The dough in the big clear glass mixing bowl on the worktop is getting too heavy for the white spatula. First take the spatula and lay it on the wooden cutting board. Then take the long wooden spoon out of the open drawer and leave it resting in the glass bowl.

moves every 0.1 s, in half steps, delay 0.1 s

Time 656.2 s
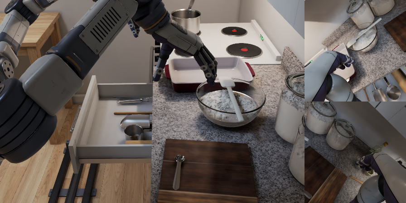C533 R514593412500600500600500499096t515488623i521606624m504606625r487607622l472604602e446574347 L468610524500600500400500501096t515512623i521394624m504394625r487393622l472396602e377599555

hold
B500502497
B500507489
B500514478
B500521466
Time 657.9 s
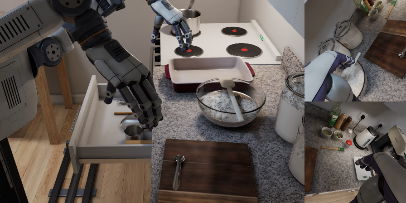C533 R484593381500600500581500442096t515488623i521606624m504606625r487607622l472604602e394574365 L511610498500600500419500558096t515512623i521394624m504394625r487393622l472396602e451598577

B477533438
B478527446
B481520455
B485515465
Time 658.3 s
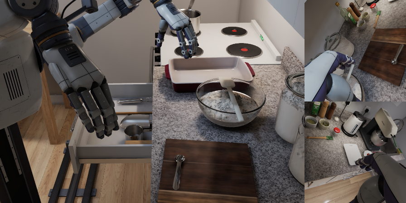C533 R466593377500600500570500429096t515488623i521606624m504606625r487607622l472604602e374574378 L513610488500600500430500571096t515512623i521394624m504394625r487393622l472396602e469598575

B490510476
B495505489
hold
hold
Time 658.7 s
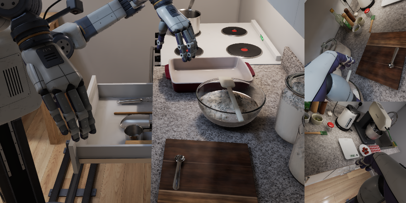C533 R459592376500600500566500424096t515488623i521606624m504606625r487607622l472604602e365574384 L513610484500600500434500576096t515512623i521394624m504394625r487393622l472396602e476599573

hold
hold
hold
hold
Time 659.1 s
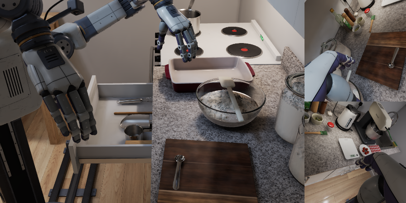C533 R459593376500600500566500425096t515488623i521606624m504606625r487607622l472604602e366574384 L513610484500600500434500575096t515512623i521394624m504394625r487393622l472396602e476599573

hold
hold
hold
L520512509500492500500t500494501i500506501m500507500r500507500l500505503
L541528518500484500500t500489501i500512501m500512500r500512500l500509505
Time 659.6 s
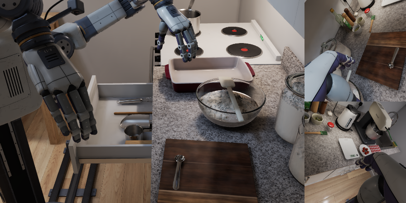C533 R459593376500600500566500425096t515488623i521606624m504606625r487607622l472604602e366574384 L513610484500600500434500575096t515512623i521395624m504394625r487393622l472396602e476599573

L569546527500476500500t500487501i500514501m500512500r500512500l500509504
L583554531500470500500t500488500i500511500m500512500r500512500l501510504
L593560536500466500500t500488500i500511500m500512500r500512500l501508503
L593560538500466500500t500488500i500511500m500512500r500512500l500517502
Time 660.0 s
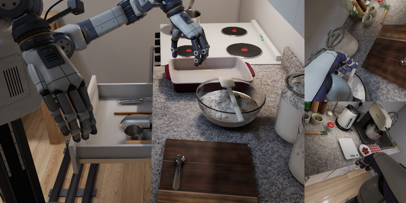C533 R460593376500600500566500425096t515488623i521606624m504606625r487607622l472604602e366574384 L526619489500600500423500563070t515496624i521412626m504410625r488410622l472408608e478606573

L595562538500466498500t500488500i500511500m500512500r500512500l500513501
L593562538502466498500t500489500i500510500m500511500r500511500l500509499
L593564538502466498500t500497500i500502500m500501500r500506500l500502499
L593566538500466500500t501485497i500508498m500504499r500503500l500502500
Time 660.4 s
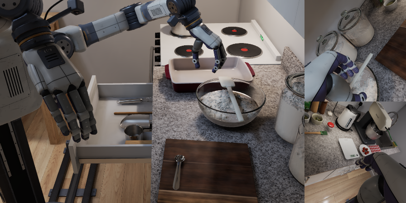C533 R459593376500600500566500425096t515488623i521606624m504606625r487607622l472604602e366574384 L544631496500600500410500544042t515482624i521425626m504425625r488425622l473424609e479612572

L591570536500466498500t500498500i500503500m500502500l500501500
L589572533500468498500t501486497i500510498m500507499
L583574531500470498500t499505501i500498500m500501500
L577574529500472498500
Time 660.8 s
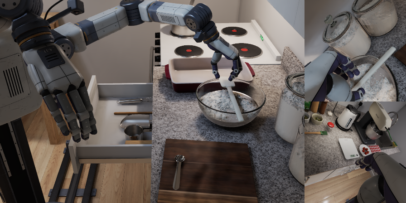C533 R459593376500600500566500425096t515488623i521606624m504606625r487607622l472604602e366574384 L561644504500600500403500524026t516472623i521432624m504429625r488426622l473425609e480605570

L561564522500476498500i500495501
L545548516500484498500
L526526507
L510510502500496500500
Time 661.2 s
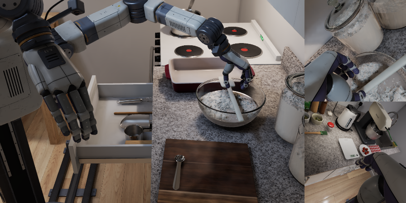C533 R460593376500600500566500425096t515488623i521606624m504606625r487607622l472604602e366574384 L572656508500600500401500510037t515479624i521427625m504428625r488426622l473425609e483600564

hold
hold
hold
L490516506t500499500r500501500
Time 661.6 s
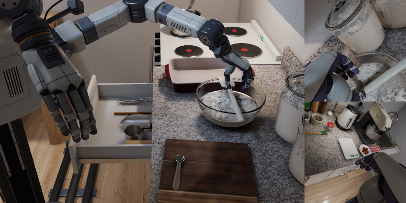C533 R459593376500600500566500425096t515488623i521606624m504606625r487607622l472604602e366574384 L572656508500600500400500509037t515479624i521427625m504428625r488426622l473425609e484599563

L478534507500502498500
L476554507
L484562503498502500500
L494558504
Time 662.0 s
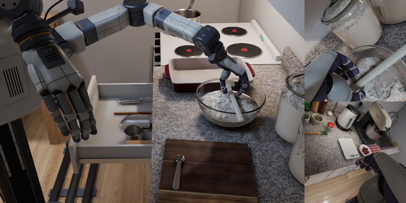C533 R459593376500600500566500425096t515488623i521606624m504606625r487607622l472604602e366574384 L569663509501600500400501510036t515478624i521427625m504427625r488427622l473425609e482604566

L498548500
L500528500
hold
hold
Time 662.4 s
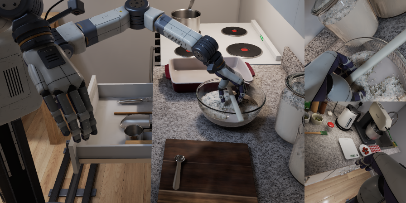C533 R460593376500600500566500425096t515488623i521606624m504606625r487607622l472604602e366574384 L568671509500600500401500510036t515478624i521427625m504427625r488427622l473425609e483607567

Lt500495500i500504500m500504500r500505500l500505500
hold
Li500504500m500504500r500505500l500505500
Lt500496500i500504500m500504500r500505500l500505500
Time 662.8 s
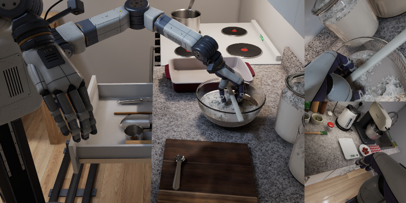C533 R459593376500600500566500425096t515488623i521606624m504606625r487607622l472604602e366574384 L568671509500600500401500510028t515474624i521431625m504431625r488432622l473429609e483607567

Lt500496500i500504500m500504500r500505500l500505500
Lt500496500i500504500m500504500r500505500l500505500
Lt500496500i500504500m500504500r500505500l500505500
Lt500496500i500504500m500504500r500505500l500505500
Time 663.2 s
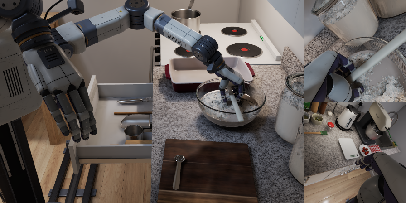C533 R459593376500600500566500425096t515488623i521606624m504606625r487607622l472604602e366574384 L568671509500600500401500510019t515470624i521436625m504436625r488438622l472436609e483607567

Lt500496500i500504500m500504500r500505500l500505500
Lt500496500i500505500m500504500r500505500l500505500
Lt500496500i500505500m500504500r500505500l500505500
Lt500496500i500505500m500504500r500505500l500506500
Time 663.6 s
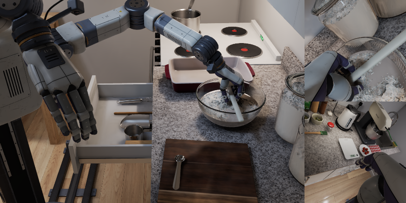C533 R459593376500600500566500425096t515488623i521606624m504606625r487607622l472604602e366574384 L568671509500600499401500510009t515465624i521441625m504441625r488444622l472442609e483607567

Lt500496500i500505500m500504500r500504500
Lt500496500i500505500m500504500
Lt500495500i500505500m500505500
Lt500499499i500501499m500499500r500502500l501502500
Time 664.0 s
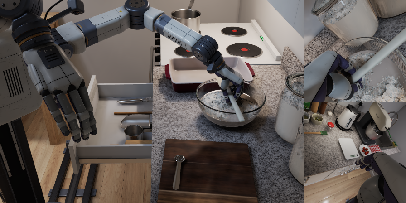C533 R459593376500600500566500425096t515488623i521606624m504606625r487607622l472604602e366574384 L568671509500600500401500510000t515461625i521446626m504446625r488449622l472447609e483607567

Lt500494498i500504498m500499500
Lt501489496i499506497m500500499
L500498500t501489496i499506498m500502499
L500486500l500502499
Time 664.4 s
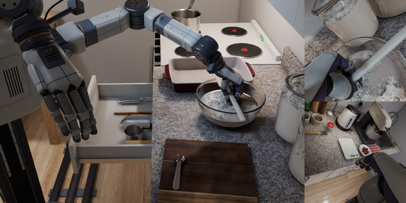C533 R459593376500600500566500425096t515488623i521606624m504606625r487607622l472604602e366574384 L568671509500600500401500510000t515459624i521447625m504447625r488451622l472448610e483607567

L500470500r500501500
L500452500
L500440500t500493498i500508497
L500438500
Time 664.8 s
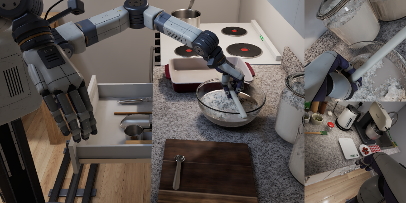C533 R459593376500600500566500425096t515488623i521606624m504606625r487607622l472604602e366574384 L568665509500600499401500510000t515458623i521446625m504448624r488451622l472449609e482607567

L500446500
L500466500
Lt501491497i499506498
hold
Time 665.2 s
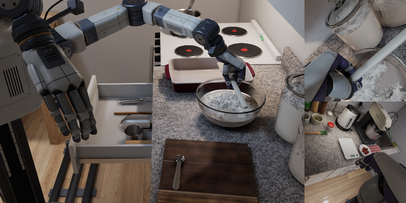C533 R459593376500600500566500425096t515488623i521606624m504606625r487607622l472604602e366574384 L568656509500600499401500510000t515459624i521448625m504448624r488452622l472449609e482604568

hold
L491500474500502500500
L482500445
L471500411502504500500
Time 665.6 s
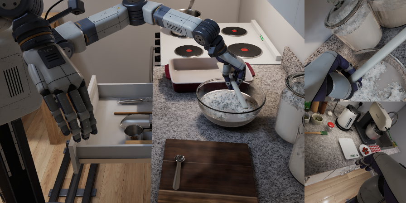C533 R460593376500600500566500425096t515488623i521606624m504606625r487607622l472604602e366574384 L568656507500600499401500511000t515458624i521447625m504448624r488452622l472449609e482603567

L466502393502504500500
L463502380500506500500
L463504382
L463502382500504500500
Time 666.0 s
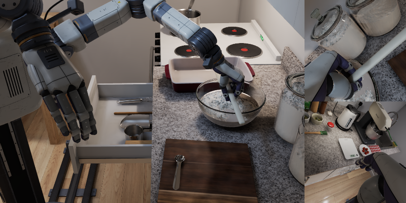C533 R459593376500600500566500425096t515488623i521606624m504606625r487607622l472604602e366574384 L561657486500600500401500514000t515458624i521447625m504448624r488452622l472449609e485592555

L461502382500504500500
L461504380500506500500
L463510382498506500500
L464522389496504500500
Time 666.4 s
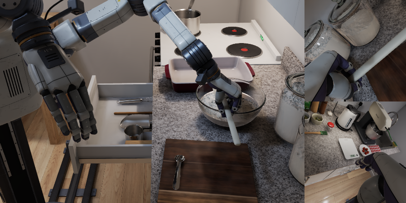C533 R459593376500600500566500425096t515488623i521606624m504606625r487607622l472604602e366574384 L554658464500600501401500517000t515458624i521447625m504448624r488452622l472449609e488584538

L468538395494504502500
L470554405492504502500
L473566415492502502500
L477572427490502502500
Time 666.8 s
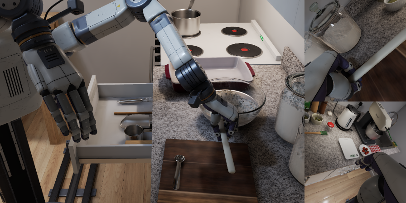C533 R459593376500600500566500425096t515488623i521606624m504606625r487607622l472604602e366574384 L548666443499600497402500519000t515458624i521447625m504448624r488452622l472449609e490583521

L479572435490502502500
L484566453492502502500
L489556470t500492498
L497546486498500500500
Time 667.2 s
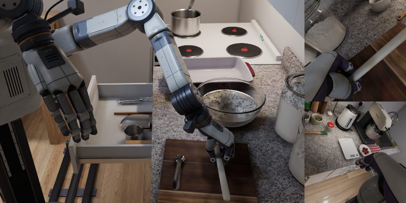C533 R459593376500600500566500425096t515488623i521606624m504606625r487607622l472604602e366574384 L544679432498600492402500520000t515458624i521447625m504448624r488452622l472449609e492589509

L498540494
L500526498
L500512500498500500500
L500500500
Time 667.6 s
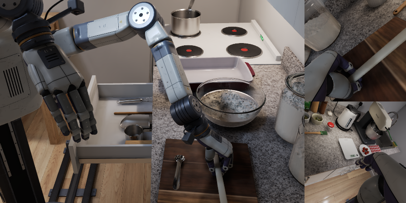C533 R460593376500600500566500425096t515488623i521606624m504606625r487607622l472604602e366574384 L544686430498600491402500520000t515459624i521447625m504448624r488452622l472449609e493593505

hold
hold
Lt500496499i500504499
Lt500499500i500501500l500500501
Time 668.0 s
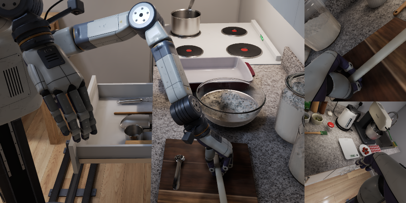C533 R459593376500600500566500425096t515488623i521606624m504606625r487607622l472604602e366574384 L544686430498600490402500520000t515459624i521447625m504448624r488452622l472449609e493593505

Lt500502500i500498500m500498500r500498500l500498500
Lt500504499i500496499m500495500r500495500l500497500
Lt500510499i500487500m500489500r500484500l499485500
Lt500519500i500483500m500484501r500481500l500483500
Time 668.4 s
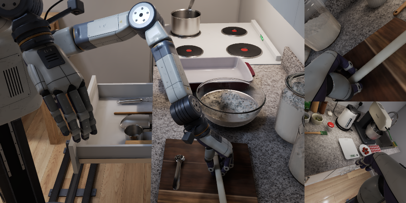C533 R459593376500600500566500425096t515488623i521606624m504606625r487607622l472604602e366574384 L544686430498600490402500520004t515463624i521443625m504444624r488448622l472446609e493593505

Lm500487501r500486500l501483499
Lt500508500i500495500m500492501r500491500
Lt500501500m500496501
Lm500497501l500499500
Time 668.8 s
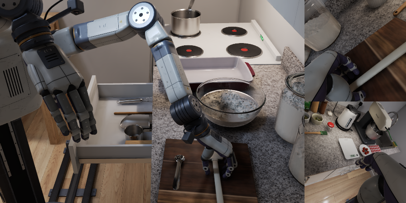C533 R459593376500600500566500425096t515488623i521606624m504606625r487607622l472604602e366574384 L544686430498600490402500520035t515479624i521428626m504430625r487430622l472427609e493593505

L500492500
L500478500
L500456500
L500436500m500501500
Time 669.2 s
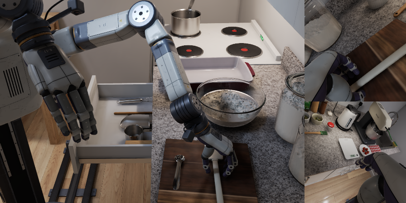C533 R460593376500600500566500425096t515488623i521606624m504606625r487607622l472604602e366574384 L544683430498600490402500520035t515478624i521428626m504428626r487428622l472426609e493593506

L500428500
L500430500
L500450500
hold
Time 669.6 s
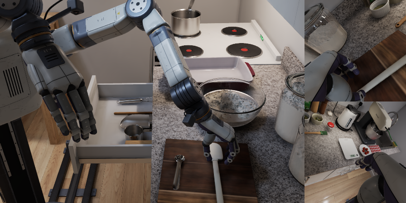C533 R459593376500600500566500425096t515488623i521606624m504606625r487607622l472604602e366574384 L544670430498600490402500520035t515478624i521428626m504428626r487428622l472426609e491587509

L500494500
hold
hold
hold
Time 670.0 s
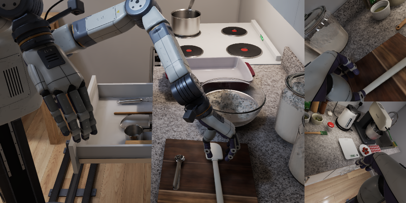C533 R459593376500600500566500425096t515488623i521606624m504606625r487607622l472604602e366574384 L544668430498600490402500520035t515478624i521428626m504429626r487428622l472426609e491586510

Lt500503501i500495501m500504498r500501499
Lt500514502i498484502m500517486r501513493l501506499
Lt500525501i496474500m501527467r502527477l504522490
Lt500528498i495475497m502521459r502529458l507532472
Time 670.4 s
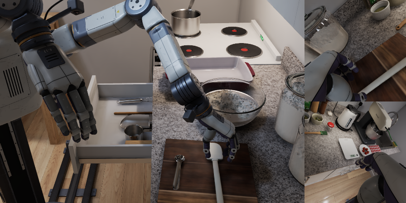C533 R459593376500600500566500425096t515488623i521606624m504606625r487607622l472604602e366574384 L544668430498600490402500520043t515487626i520417628m504442616r487438617l473431608e491586510

Lt500520496i496483496m501509470r504515455l505525459
Lm501500484r501502473l504511467
Li500497499m501500492r500499489
Lr499500497
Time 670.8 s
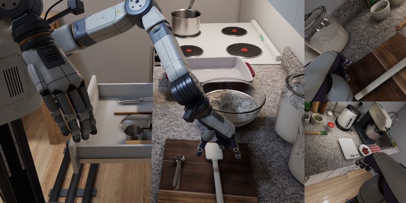C533 R459593376500600500566500425096t515488623i521606624m504606625r487607622l472604602e366574384 L544668430498600490402500520071t515511623i515394624m506456577r491459569l479462565e491586510

Ll501500498
L498498504t501489502i500505502r500500499l500499496
L485492519502506500500t501483500i500511502
L470484539504512498500t500483496i499513501
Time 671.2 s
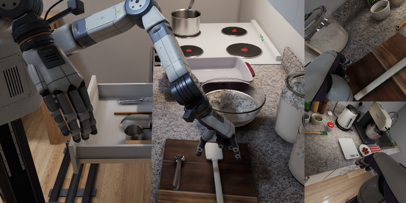C533 R459593376500600500566500425096t515488623i521606624m504606625r487607622l472604602e366574384 L544668431498600490402500520064t515506624i515398625m507457574r490459567l479461561e491586510

L452474562504518498500t500487489i500512496
L439466580504522498500t501488484i500510490
L430462589506526500500t501489488i501512483
L428462593506528498500t501487493i501511487
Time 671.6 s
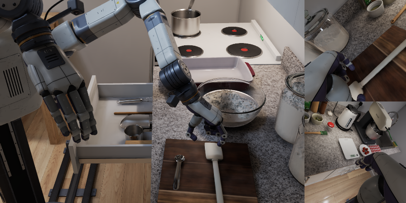C533 R459593376500600500566500425096t515488623i521606624m504606625r487607622l472604602e366574384 L534663443499600493405501532035t516486611i515416618m507457574r490459567l479461560e489581524

L430466595508528498500i501510493
L434470594508528498500t500496499i501510498
L438476592506528498500i501506500
L447482588506526498500t500501500i501505500e471594631
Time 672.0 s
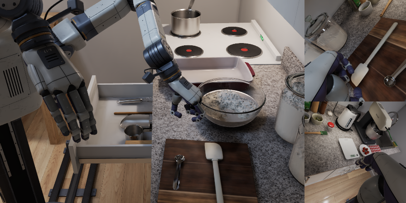C533 R459593376500600500566500425096t515488623i521606624m504606625r487607622l472604602e366574384 L521656461500600498413501549018t517476606i517430608m507457574r490459567l479461560e484583550

L457488576506522498500e482638605
L468494555506518500500t501497500i500502500e493666572
L476498539504514500500t501496500e501702530
L481498533504512500500t500499499i500502499r500500499
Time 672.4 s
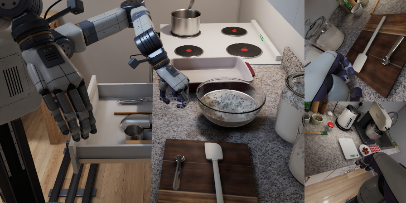C533 R459592377500600500566500425096t515488623i521606624m504606625r487607622l472604602e366574384 L513654474501600500421501561015t517475607i517433608m507457574r490459567l479461560e480608571

L483498535504510500500t500497499i501505498m500500498r500500497l500500498
L484498539504510498500t499500500i500501500m499500500r499500500l501500500
L478498553504514498500t500497500i500502500m500500499r500500499l500500499
L467498579506522496500t500500501i499497501m500500501r500500501l500500501
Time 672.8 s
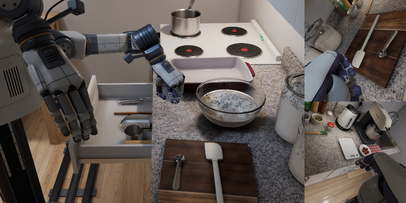C533 R459593376500600500566500425096t515488623i521606624m504606625r487607622l472604602e366574384 L509653481502600501425501567011t517473606i518436607m506457573r490460565l479461559e478639570

L458502600506528496500
L458508614506532494500e415602519
L457510616506534494500e406568538
L457510616506534494500e402534556
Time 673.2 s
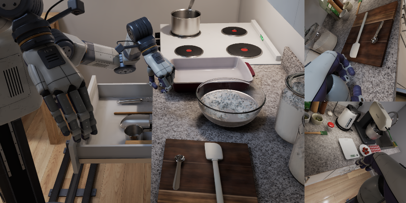C533 R460593376500600500566500425096t515488623i521606624m504606625r487607622l472604602e366574384 L502654500506600503439501579012t517472607i517434608m506457574r490460566l479461559e466660572

L457508616506534494500e395516564
L459510617506534494500e389504564
L459510617504536494500e386492562
L459510617504534494500e388494550
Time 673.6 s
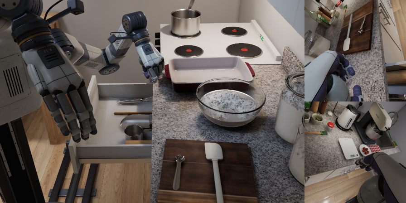C533 R459593376500600500566500425096t515488623i521606624m504606625r487607622l472604602e366574384 L494656522512599505458501591012t517472607i517434608m506457574r490460566l479461559e446666583

L459514617504534492500e393498536
L462524613504532492500e397500522
L464538609502532492500e404510506
L466552603502530492500e412518495
